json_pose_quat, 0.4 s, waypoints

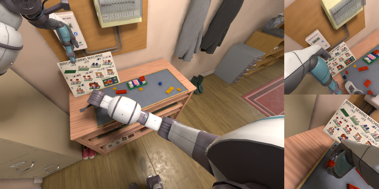R 659 155 817, 1 1 -100, 97 26 1, 25, tips 22 35 153, 33 81 154, 8 81 154. L 688 129 1249, 0 0 -100, -100 0 0, 119, tips 22 14 152, 30 -130 154, 6 -130 154. Camera 150 -25 1497, 59 -21 -78, -33 -94 0
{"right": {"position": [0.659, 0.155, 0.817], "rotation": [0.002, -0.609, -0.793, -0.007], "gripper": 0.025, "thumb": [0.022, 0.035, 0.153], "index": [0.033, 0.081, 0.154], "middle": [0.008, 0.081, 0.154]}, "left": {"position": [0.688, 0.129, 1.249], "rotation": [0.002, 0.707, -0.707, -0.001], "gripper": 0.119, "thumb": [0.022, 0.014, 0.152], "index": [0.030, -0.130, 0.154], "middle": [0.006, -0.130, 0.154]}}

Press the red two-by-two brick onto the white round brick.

{"right": {"position": [0.700, 0.083, 0.847], "rotation": [0.003, -0.623, -0.782, -0.006], "gripper": 0.010, "thumb": [0.026, 0.069, 0.140], "index": [0.031, 0.063, 0.148], "middle": [0.008, 0.064, 0.147]}}
